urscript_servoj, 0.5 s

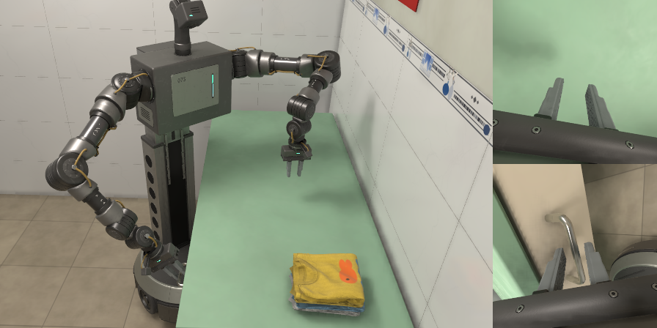R joints 61 57 -115 93 -5 -3 -25, 486 -324 711, 39 47 -79, -51 -61 -61, 28. L joints 100 32 -118 114 -66 -1 -40, 470 231 906, 0 0 -100, -50 -86 0, 32. Torso joints 755. Base. Camera 1431 -855 1838, -64 56 -53, 64 77 3
servoj([1.0566, 0.9935, -2.0120, 1.6266, -0.0813, -0.0594, -0.4417]) # right
rq_move(191) # right
servoj([1.7529, 0.5525, -2.0582, 1.9883, -1.1503, -0.0127, -0.7024]) # left
rq_move(180) # left
set_torso([0.755])
set_base([0.000, 0.000, 0.0000])

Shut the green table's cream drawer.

servoj([1.0886, 1.0752, -2.0109, 1.7070, -0.1076, -0.0595, -0.4575]) # right
servoj([1.7524, 0.5503, -2.0575, 1.9892, -1.1504, -0.0139, -0.6993]) # left
set_base([0.000, 0.000, -0.0005])
